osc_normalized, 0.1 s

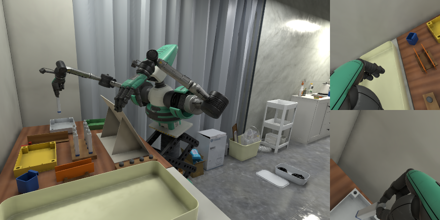R 562 -537 238, 0 0 -100, -1 -100 0, 0, tips 15 36 124, 16 57 125, 7 45 63, -10 43 56, -22 42 51. L 502 239 304, 0 0 -100, -100 0 0, 96, tips 15 12 123, 21 -106 124, 4 -106 125, -13 -107 122, -28 -104 102. Base. Camera 917 845 479, -70 -67 -25, -70 71 4

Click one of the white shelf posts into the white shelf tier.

[0.045, -0.112, -0.052, 0.000, -0.003, -0.092, 1.00, 0.000, 0.000, 0.000, 0.000, 0.000, 0.000, 0.000, 0.000, 0.000, 0.000, 0.000, 0.000, 0.000, 0.000, 0.000, 0.000, 0.000, 0.000, 0.000, 0.000, 0.000, -1.00, 0.000, 0.000, 0.000, 0.000, 0.000, 0.000, 0.000, 0.000, 0.000, 0.000, 0.000, 0.000, 0.000, 0.000, 0.000, 0.000, 0.000, 0.000]
